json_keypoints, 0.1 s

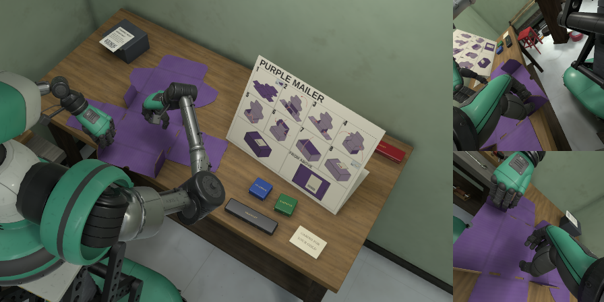R 494 -36 875, -1 -1 -100, 16 99 -1, 35, tips 15 22 124, 21 72 126, 4 72 125, -13 72 122, -28 75 110. L 366 96 846, 0 0 -100, 9 100 0, 0, tips 16 -39 123, 20 -51 125, 5 -50 124, -13 -48 121, -28 -48 109. Base. Camera -241 -602 2103, 50 22 -84, 41 -91 0
{"right": {"points": [494.9, -35.5, 994.8, 489.5, -63.6, 875.0, 498.1, -9.0, 874.6], "thumb": [14.8, 21.8, 124.5], "index": [21.4, 72.2, 125.8], "middle": [3.7, 71.9, 125.3], "ring": [-12.6, 72.5, 121.9], "little": [-27.7, 74.6, 109.5]}, "left": {"points": [366.3, 96.2, 966.1, 367.4, 106.2, 846.1, 365.6, 86.2, 846.1], "thumb": [15.6, -38.9, 123.3], "index": [19.9, -51.5, 124.6], "middle": [4.7, -50.2, 123.9], "ring": [-12.6, -48.0, 121.4], "little": [-27.7, -48.5, 109.0]}, "base": [0.0, 0.0, 0.000]}

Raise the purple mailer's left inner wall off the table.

{"right": {"points": [502.8, -33.4, 965.2, 502.1, -63.9, 845.4, 502.4, -4.1, 845.0], "thumb": [14.9, 19.5, 124.5], "index": [21.4, 73.5, 125.7], "middle": [3.7, 74.4, 125.3], "ring": [-12.6, 75.0, 121.9], "little": [-27.7, 76.9, 109.5]}, "left": {"points": [366.3, 96.2, 966.0, 367.2, 106.1, 846.0, 365.4, 86.2, 846.0], "thumb": [13.6, -51.9, 118.3], "index": [19.9, -41.5, 120.1], "middle": [4.7, -47.7, 122.4], "ring": [-12.6, -46.5, 120.9], "little": [-27.7, -49.5, 109.0]}, "base": [0.1, 0.0, 0.000]}
